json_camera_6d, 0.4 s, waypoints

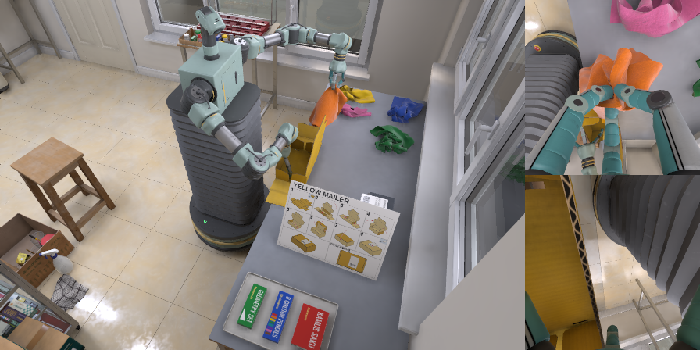R 74 -72 1754, -19 51 84, -57 -75 33, 142, tips 0 -109 127, 96 55 129, -96 56 129. L 397 -489 1883, -6 81 58, 99 -4 15, 4, tips 0 11 146, 4 -5 149, -11 -8 145. Base. Camera 2036, -3 -67 -75
{"right": {"position": [0.074, -0.072, 1.754], "rotation": [-0.801, 0.415, -0.432, -0.570, -0.751, 0.335], "gripper": 0.142, "thumb": [0.000, -0.109, 0.127], "index": [0.096, 0.055, 0.129], "middle": [-0.096, 0.056, 0.129]}, "left": {"position": [0.397, -0.489, 1.883], "rotation": [-0.146, -0.579, 0.802, 0.987, -0.035, 0.155], "gripper": 0.004, "thumb": [0.000, 0.011, 0.146], "index": [0.004, -0.005, 0.149], "middle": [-0.011, -0.008, 0.145]}, "base": [0.000, 0.000, 0.000]}

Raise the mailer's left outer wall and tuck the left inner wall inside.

{"right": {"position": [0.069, -0.064, 1.762], "rotation": [-0.794, 0.407, -0.452, -0.548, -0.800, 0.243], "gripper": 0.142, "thumb": [0.000, -0.097, 0.136], "index": [0.095, 0.054, 0.129], "middle": [-0.096, 0.055, 0.129]}, "left": {"position": [0.402, -0.500, 1.885], "rotation": [-0.147, -0.580, 0.801, 0.987, -0.034, 0.156], "gripper": 0.035, "thumb": [0.000, -0.017, 0.128], "index": [-0.033, 0.019, 0.111], "middle": [0.019, 0.010, 0.120]}, "base": [0.000, 0.000, 0.000]}
